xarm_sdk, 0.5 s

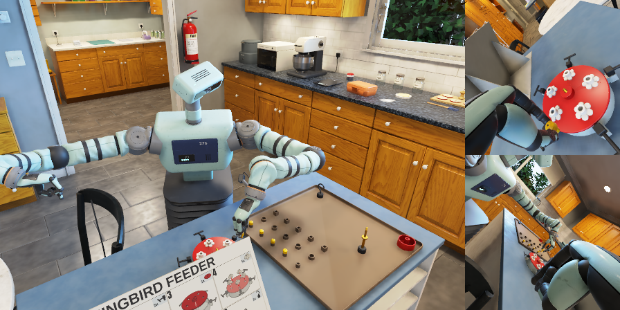R 480 -411 201, 0 43 -91, -1 91 43, 0, tips 18 37 67, 15 40 105, 5 37 63. L 580 141 99, 1 0 -100, -77 64 0, 4, tips 13 -27 105, 13 -50 106, 6 -37 57. Base. Camera 1341 47 752, -89 8 -45, 9 100 -1
right.set_servo_cartesian([480.3, -411.0, 200.7, 154.8, -0.1, -179.6])
right.set_gripper_position(0)
right.move_thumb(17.6, 36.9, 67.5)
right.move_index(14.8, 40.2, 104.6)
right.move_middle(4.9, 36.6, 62.9)
left.set_servo_cartesian([580.4, 140.6, 99.1, -179.8, 0.3, -129.7])
left.set_gripper_position(41)
left.move_thumb(12.5, -26.8, 104.7)
left.move_index(13.1, -49.5, 106.0)
left.move_middle(5.7, -37.0, 56.6)
base.move(0.0, 0.0, 0.0)

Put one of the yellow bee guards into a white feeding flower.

right.move_thumb(18.2, 37.2, 67.2)
right.move_index(14.8, 40.0, 104.5)
right.move_middle(4.9, 36.6, 62.8)
left.set_servo_cartesian([564.3, 97.6, 87.8, -179.7, 0.4, -149.2])
left.set_gripper_position(0)
left.move_thumb(13.5, -30.9, 103.5)
left.move_index(13.4, -44.4, 104.6)
left.move_middle(5.6, -36.9, 56.3)
base.move(0.2, 0.0, 0.0)
